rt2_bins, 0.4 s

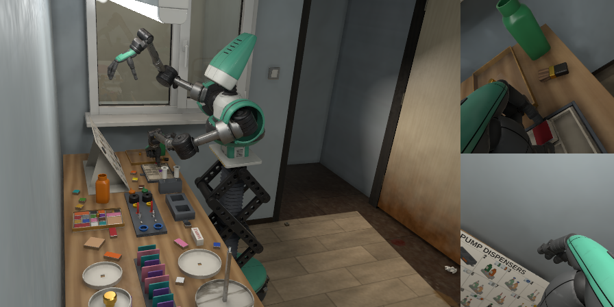R 501 -202 522, 0 0 -100, 100 -1 0, 96, tips 15 -12 123, 21 106 124, 4 106 125, -13 107 122, -28 104 102. L 311 -296 32, -11 5 -99, -2 100 5, 17, tips 16 -22 125, 16 -64 126, 7 -45 62, -10 -43 56, -22 -42 51. Base. Camera 701 1792 933, -34 -87 -36, -94 33 9

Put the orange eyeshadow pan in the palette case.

0 128 128 128 128 128 128 0 128 128 128 128 128 128 128 128 128 128 128 128 128 128 128 141 136 142 127 123 122 163 127 136 128 127 116 127 128 129 134 128 130 132 128 129 132 128 128 128
